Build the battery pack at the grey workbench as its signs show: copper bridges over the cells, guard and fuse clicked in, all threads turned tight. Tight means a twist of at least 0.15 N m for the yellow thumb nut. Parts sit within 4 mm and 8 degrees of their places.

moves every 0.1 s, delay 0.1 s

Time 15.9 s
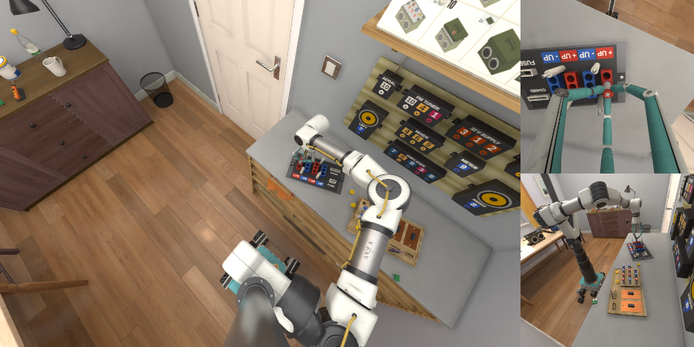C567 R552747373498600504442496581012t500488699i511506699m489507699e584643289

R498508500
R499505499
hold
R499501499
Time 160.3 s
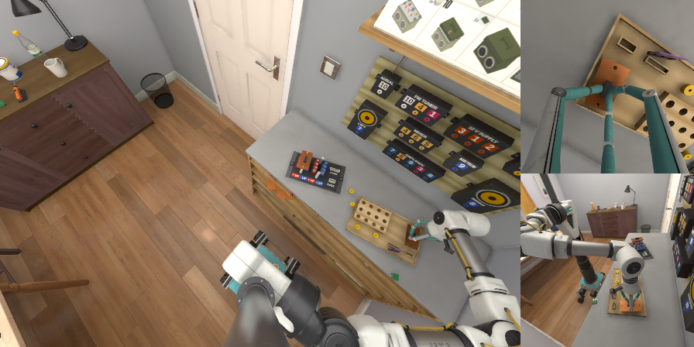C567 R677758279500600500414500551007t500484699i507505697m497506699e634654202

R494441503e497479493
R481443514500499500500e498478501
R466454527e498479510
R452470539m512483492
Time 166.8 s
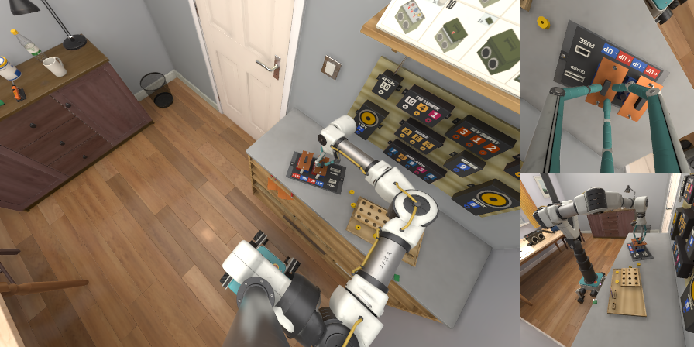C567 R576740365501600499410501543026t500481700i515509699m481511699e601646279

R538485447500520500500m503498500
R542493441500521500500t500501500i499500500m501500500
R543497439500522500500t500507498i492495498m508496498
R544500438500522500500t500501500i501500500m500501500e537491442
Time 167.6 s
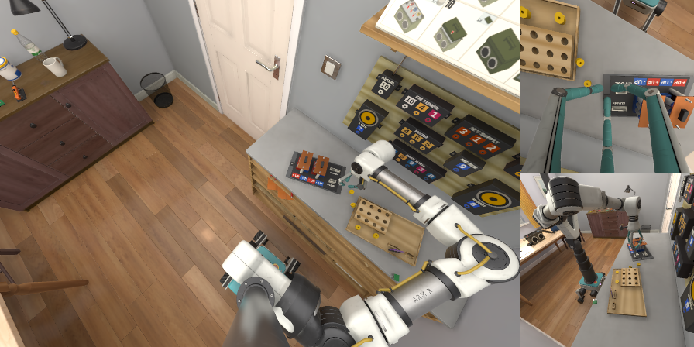C567 R603735329501600500439500579020t500484700i514508699m485509699e625635241

R543501438499523500500i501500500e520501436
R543501439500523500500e517503434
R543501439500522500500e514506433
R543501439500522500500e510507434
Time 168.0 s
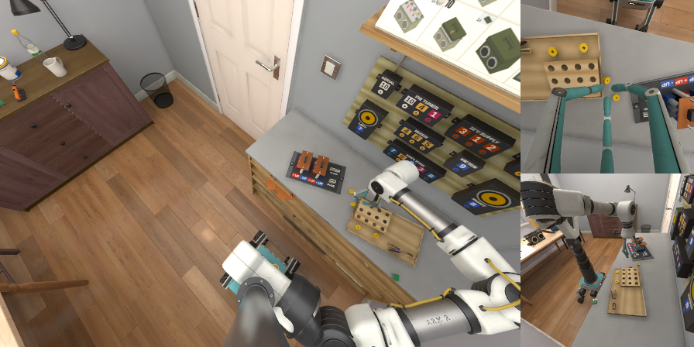C567 R617735310500600500461500592020t500484700i514508699m486509699e631635221

R543501438499522500500
R544501438499522500500
R543501439499522500500
R543501439500522500500e498523434
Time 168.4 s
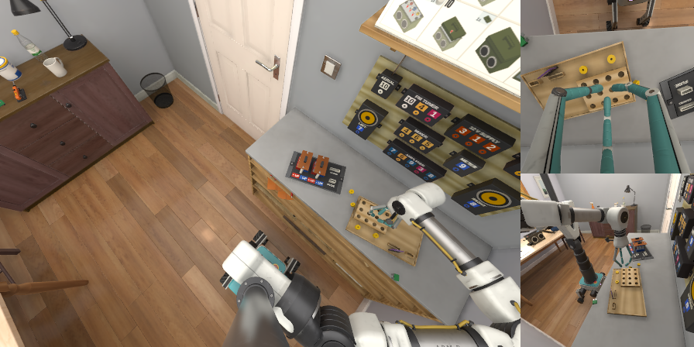C567 R631736291500600500484500599020t500484700i514508699m486509699e632638200

R543502439500522500500e495525437
R542506440500522500500
R541512442499522499500
R533519452499519499500
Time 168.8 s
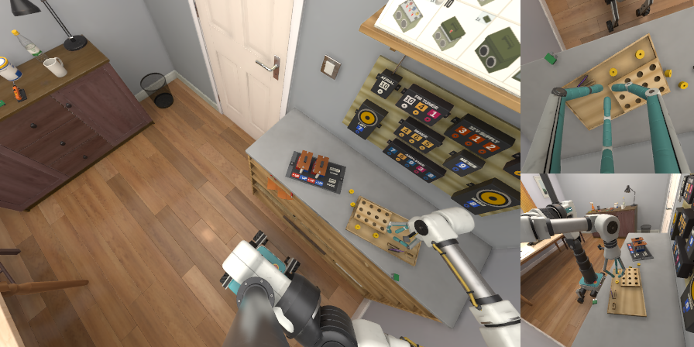C567 R644737273499600501508499600020t500484700i514508699m486509699e630646181

R522525468499514499500
R511524483499509499500
R504517493
hold
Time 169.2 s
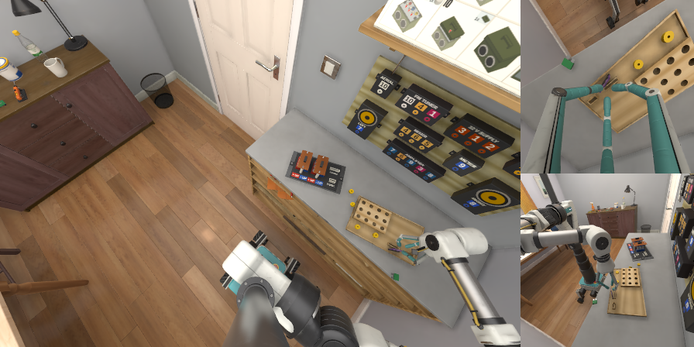C567 R652744263500600500522500598020t500484700i514508699m486509699e629650176

hold
hold
hold
hold
hold
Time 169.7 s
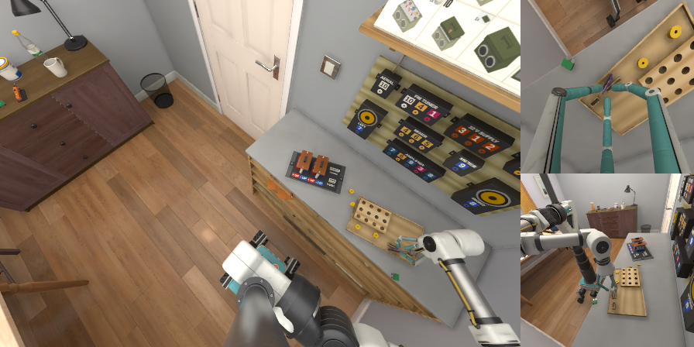C567 R652746262500600499524500597020t500484700i514508699m486509699e629650176

R498498501
R498497501
hold
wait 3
R498509501
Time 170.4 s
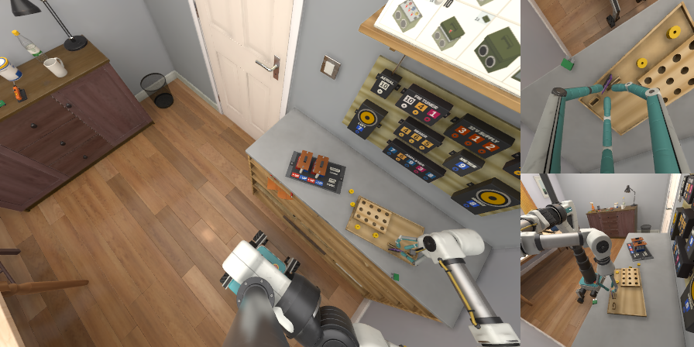C567 R652746262500600499524500597020t500484700i514508699m486509699e629650176

R498518501
R498525500
R499524500
R499517500
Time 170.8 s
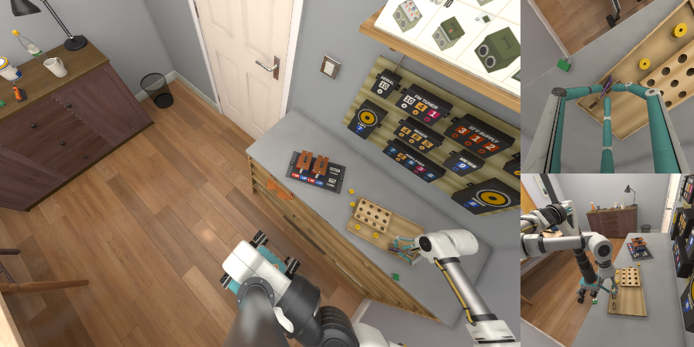C567 R652752262500600499524501597020t500484700i514508699m486509699e630651177

hold
hold
Rt500503500i498499500m502499500
Rt500505500i496498500m504498500
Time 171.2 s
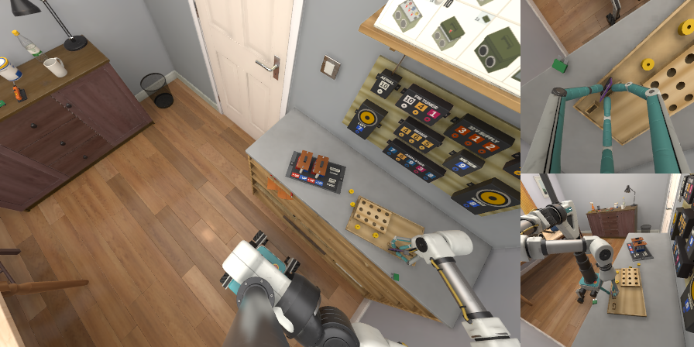C567 R652755263500600499524500597020t500484700i514508699m486508699e630653178

Rt500505500m504498500
Rt500505500i496498500m504498500
Rt500505500i496498500m504497500
Rt500505500i496498500m504497500
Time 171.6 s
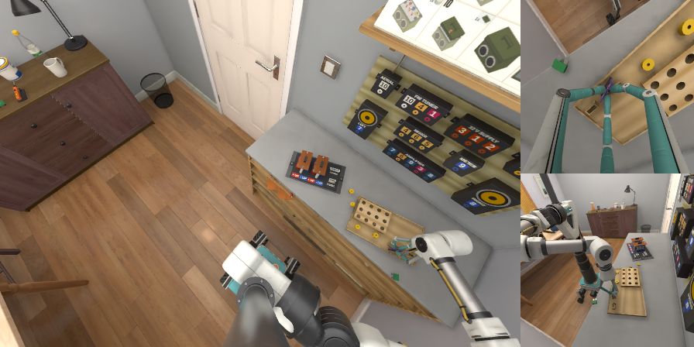C567 R652755263500600500524500597007t500492700i509505699m491505699e630653178

Rt500506500i496498500m504497500
Rt500500499i500499500m505497500
Rt500503499i498498499m502498499
Rt500511496i489493495m511493495
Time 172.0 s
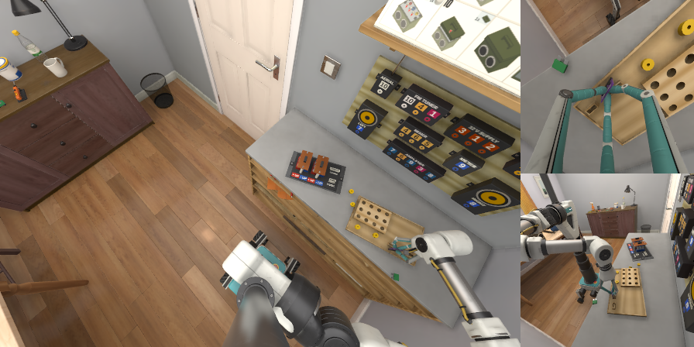C567 R652755263500600500524500597004t500492700i508505700m494504700e630653178

Rt500519492i479488490m519488490
Rt500522490i475484487m524484487
Ri477484488
Ri478484488
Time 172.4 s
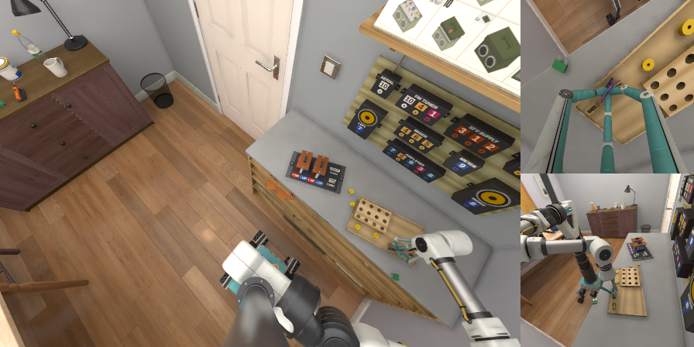C567 R652755263500600499524500597000t500495699i504505698m496504699e630653178

Ri479484488
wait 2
R498493500
R498486500
R498476500
R498467500i479483488m522483487
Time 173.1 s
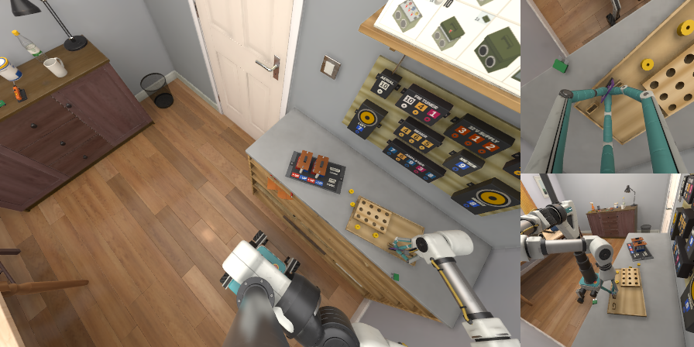C567 R652753262501600499524500597000t500495699i504505698m496504699e630652177

R498453500
R497444504
R488446519501500499500e500483505
R478456536501500499500
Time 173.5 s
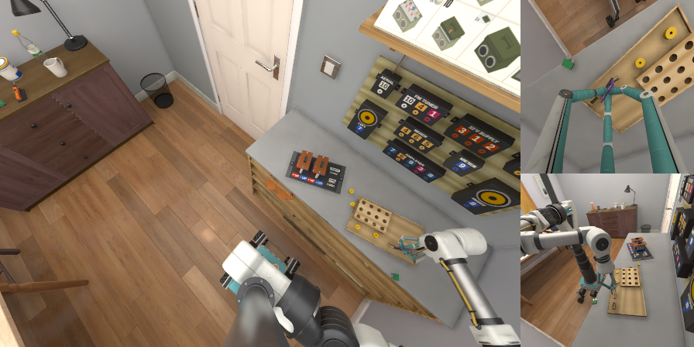C567 R652739263501600500524500597000t500495699i504504698m496504699e629649176

R470471551501501498500
R465483560501501498500i480482489m521482488
R463490564502502497500e508482554
R462494565e506484557
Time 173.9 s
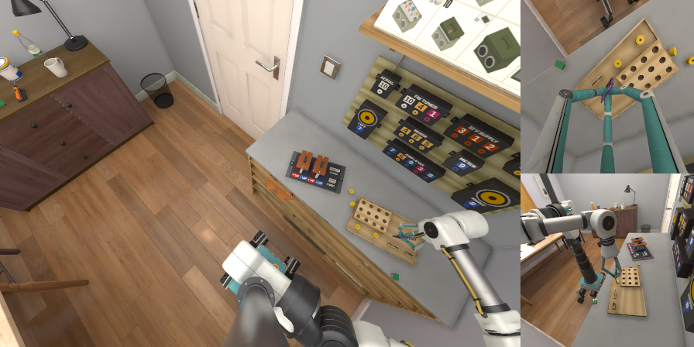C567 R645731276503600501525498597000t500495699i505504698m496504699e631644186

R461496565503502497500e503485559
R461496565e500487562
R461496565503501497500
R462496565503501497500
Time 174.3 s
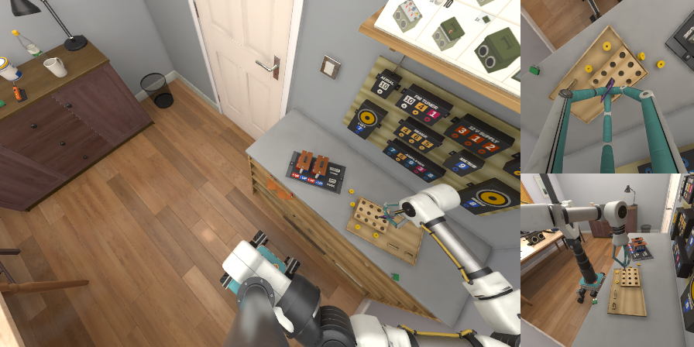C567 R634729297506600503526496596000t500495699i504504698m496503699e632639205

R462497566503501497500
R461497566503501497500e487494565
R461496566
R461496565502501497500
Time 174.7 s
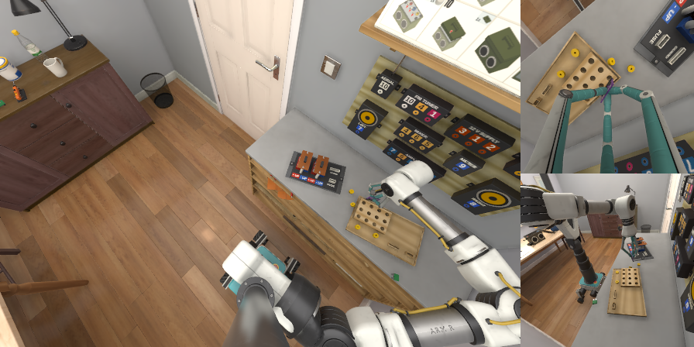C567 R623729317509599505527493596000t500495699i504504698m496503699e630636225

R461497565502501497500i481482489m520482488
R462497565503502497500e473500562
R462497565
R462499565503502497500
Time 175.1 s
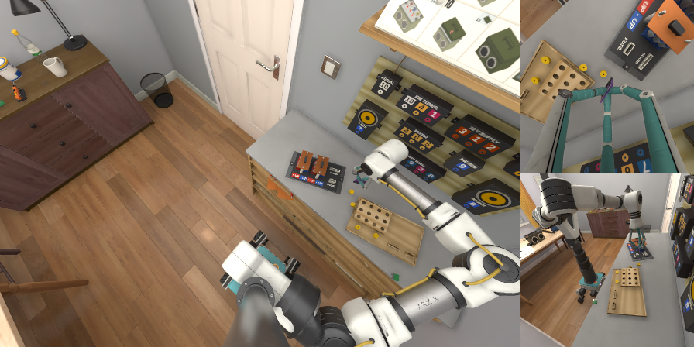C567 R612728338512599506528491595000t500494699i505503698m496503699e623635246

R463507563503501497500
R466518557503501497500e465516553
R475535540
R485549522
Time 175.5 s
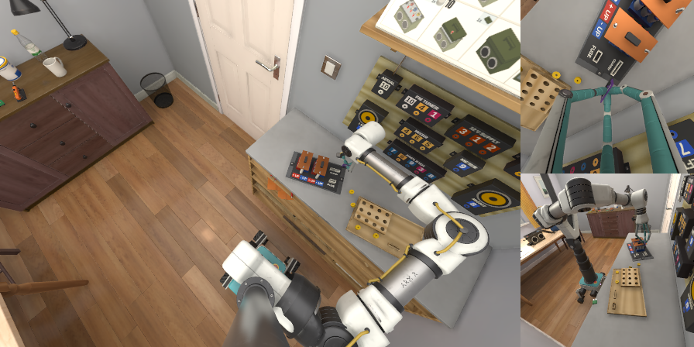C567 R601730358515599508530488595000t500494699i505503698m496503699e613638264

R493551508
R498545502
R499529500
hold
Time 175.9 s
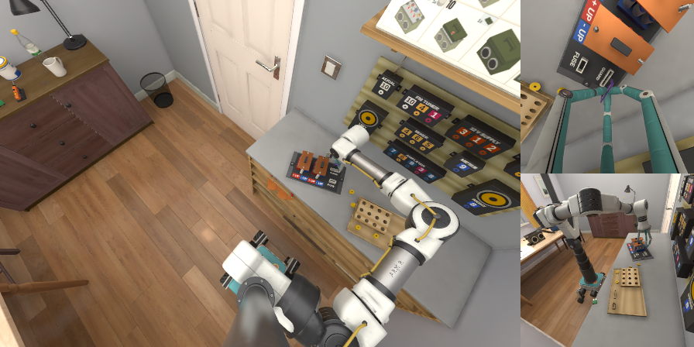C567 R598745363516598509530487595000t500494699i505503698m496503699e609647271

hold
Ri482481489m519481488
hold
hold
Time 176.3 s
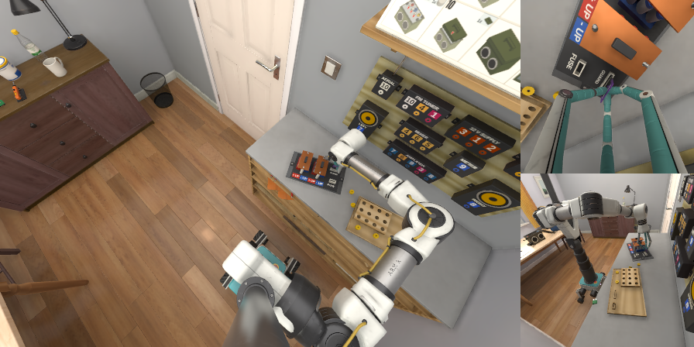C567 R598749363515598510530486594000t500494699i505503698m495503699e609649271

hold
hold
R499499499
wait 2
R499501500500501500500
R499502500
R499503500
R499503500
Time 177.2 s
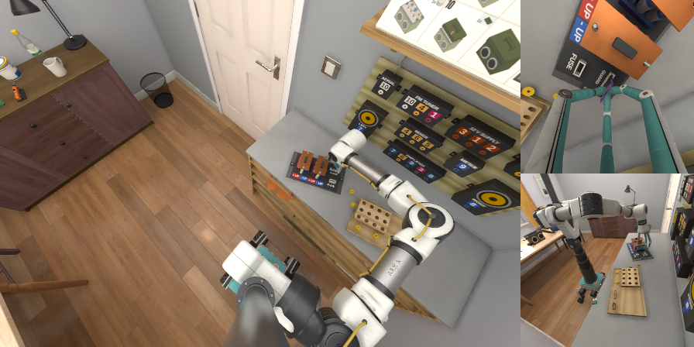C567 R598749363515598510530486594000t500494699i505503698m495502699e609650271

R499503500i483482489m518481488
R499502500
R499501499
R498500499
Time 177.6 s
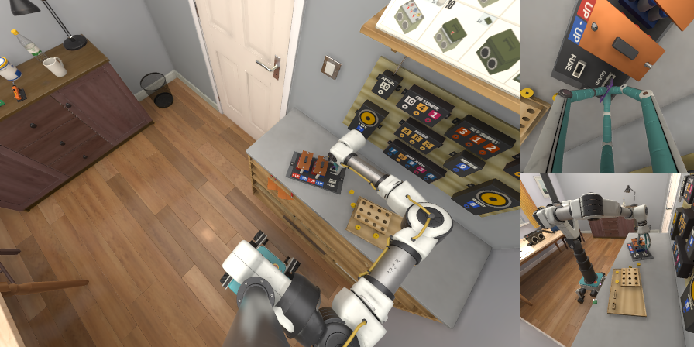C567 R598751363515598510531486594000t500493699i505502698m495502698e609650271

R498500498
R497500499
R498500502497501501500i484482490m518482489
R499500504493501503500e486505515
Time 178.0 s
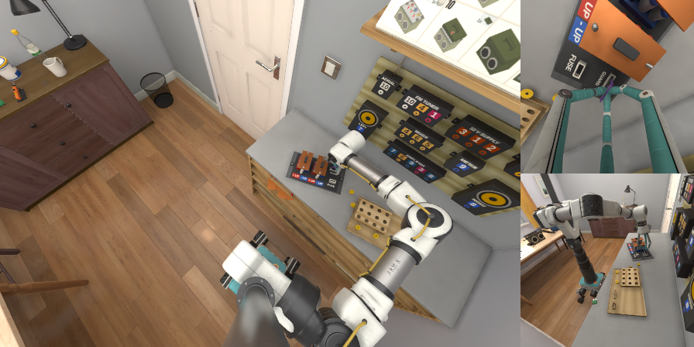C567 R598751363515598510531486594000t500493699i505503698m495502698e609651272

R500501507490501505500e480508520
R500501507490500507500
R501501504493500508500
R502501501498500508500
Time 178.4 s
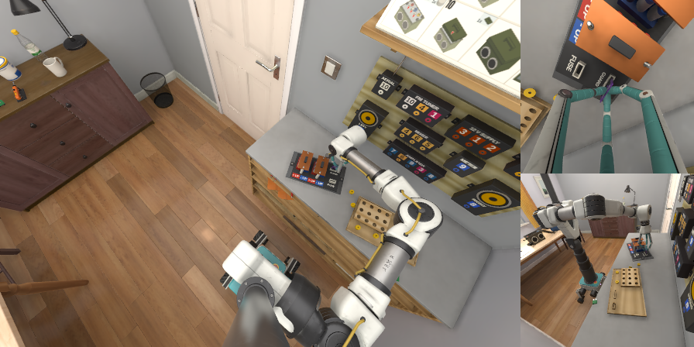C567 R598752364510600500532497595000t500493699i505502698m495502698e604653277

R503502499501500507500
R503502498502500505500
R502502499
R501501499501500502500i485481490m517481489
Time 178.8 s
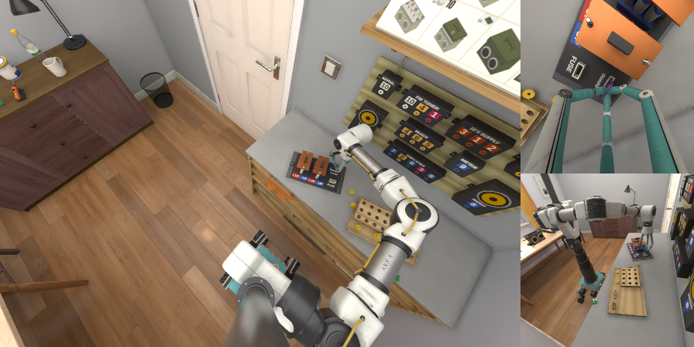C567 R599753364503600500532499595000t500493699i505502698m495502698e605655276

R499500500500500501500
hold
hold
hold
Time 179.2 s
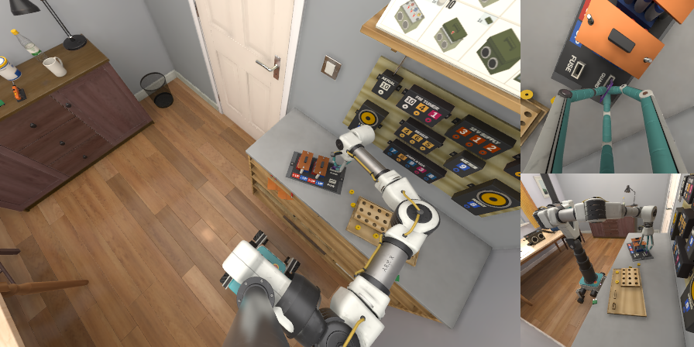C567 R599753364501600500532499595000t500493699i505502698m495502698e606655275

R498501499t500527489i481479488m520479487
R499503499t500529487i478478486m523478485
R499505499i477477485m524477484
R499506499
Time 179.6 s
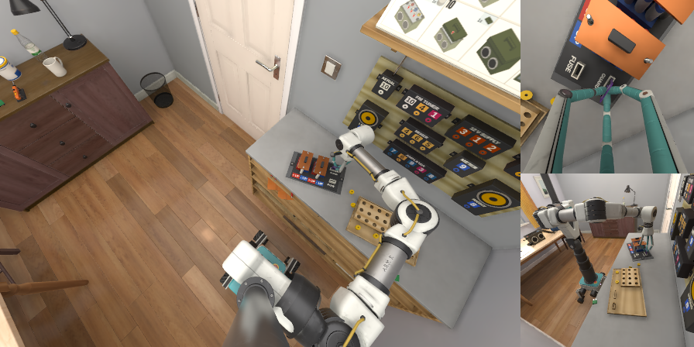C567 R599754364501600500532500595000t500493699i505502698m496502698e606656275

R499506499
R499507499
R499508499
hold
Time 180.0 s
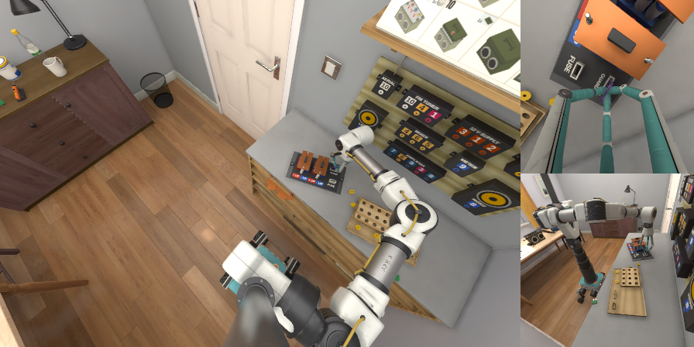C567 R600755365501600501532499595000t500493699i504502698m496502698e606657276

R499505499
R499502499
R499499499
R499497499i479477486m523477485
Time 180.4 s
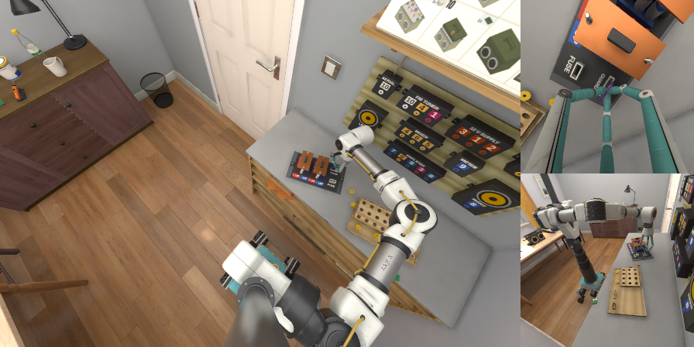C567 R600754365501600500532499595000t500493699i504502698m496502698e606657276

hold
R499497498
hold
hold
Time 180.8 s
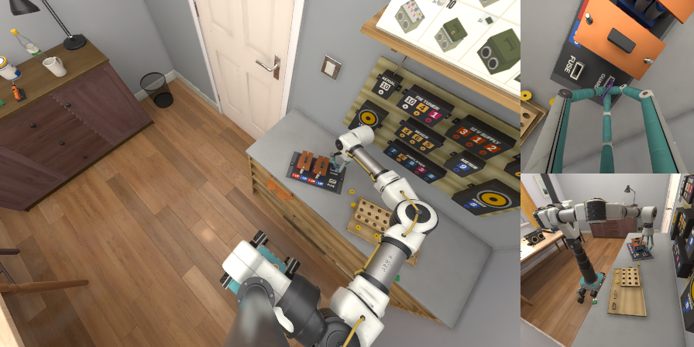C567 R599754364501600500532500595000t500494699i505502698m496502698e606656275

hold
R499497499t500515494i489488494m511488493
Rt500499500i499500500m500500501
Ri501500500m499500500
Rt500499500i501500500m499500500
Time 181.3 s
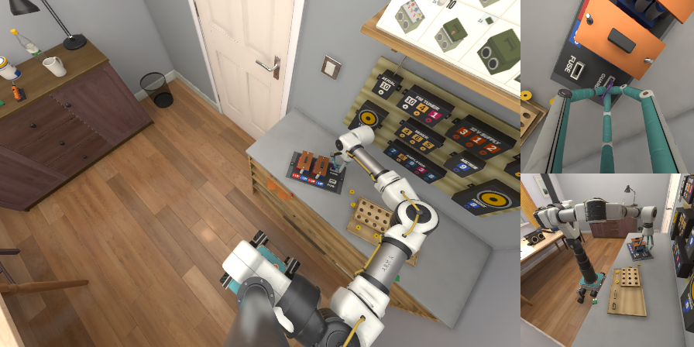C567 R599754364501600500532500595001t500492699i506504699m495503699e606656275

Rt500499500i501500499m498500499
Rt500498499i502500499m498500499
Rt500495500i506502500m494502500
Ri507503501m493503501
Ri505502501
Ri501501500m498501500
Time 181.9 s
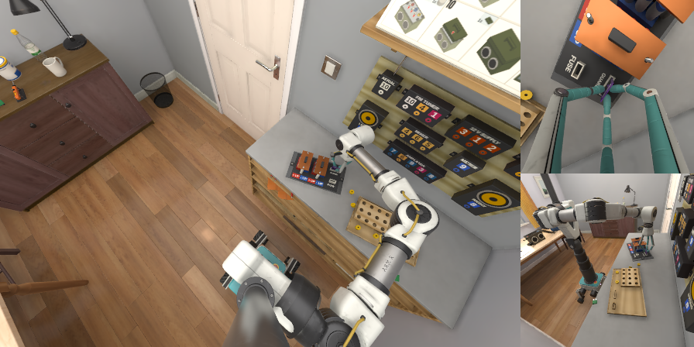C567 R599754364501600500532500595015t500486699i513507699m488507699e606656275

R498492500i499500500
R498480500e499488500
R499463499t500493500i505503500m495503500
R499447497500502500500t500488500i510506500m490506500
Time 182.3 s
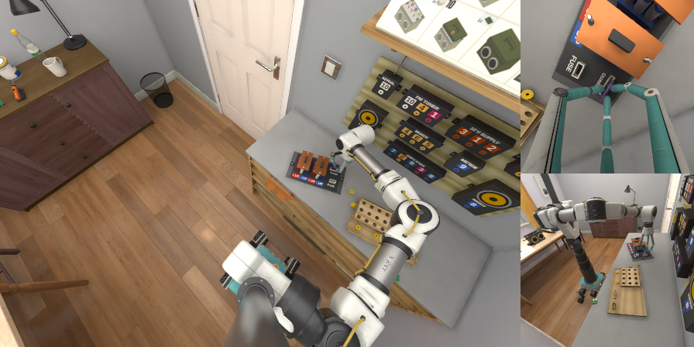C567 R599751364501600500532499595016t500486699i513507699m487507699e606653275

R503444486500506500500
R510453467500513500500t500495500
R517469449500518500500e534472453
R522483437500521500500e538477444
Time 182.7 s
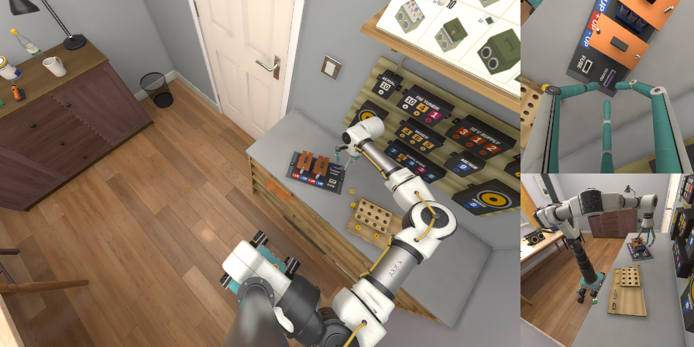C567 R601735358502600500539499592039t500474699i522513699m477513699e613643266

R524492432500522501500e537482440
R524499429500522501500e535489437
R524500429500523501500e531491436
R524501429499523501500
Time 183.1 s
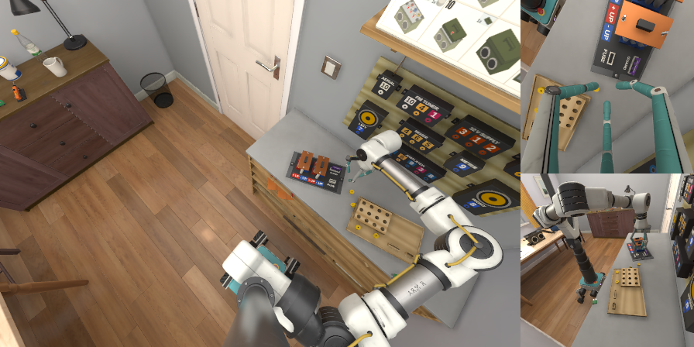C567 R609733338501600501560498580039t500474700i523513699m477513699e624638246

R523500429499523501500
R523501429499523500500
R524501430499522500500
R523501429499522500500e513504428
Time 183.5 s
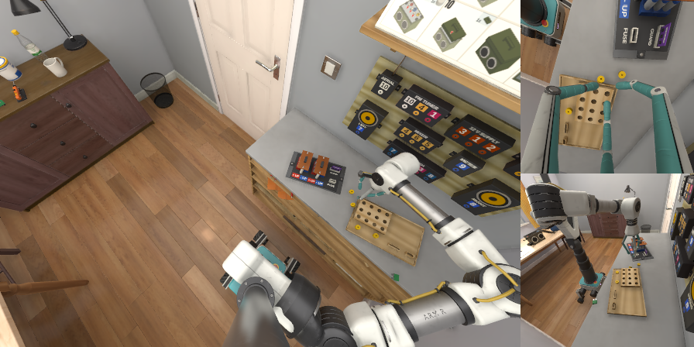C567 R616733319501600501576499565039t500474700i523513699m477513699e629637230

R524501430500522500500e509506427
R523501429500523500500e505508425
R524501430500523500500e501512425
R523501430499523500500e497515426
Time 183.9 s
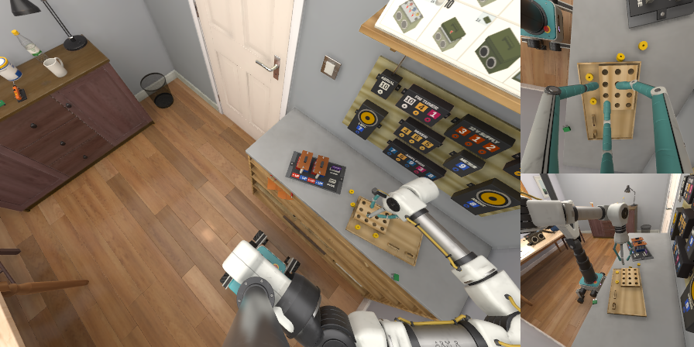C567 R625734294501600501591499542039t500474700i522513699m477513699e633639202

R524501430499523500500e492517425
R523501430499522501500
R523501429499522501500
R523501430499522500500
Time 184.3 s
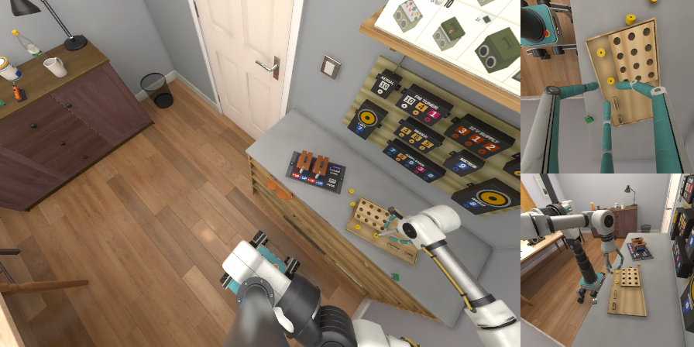C567 R631734275501600501598499521039t500474700i522513699m477513699e631643184

R524502429499523500500
R524502430499523500500
R524508432499523500500
R522518436499523500500
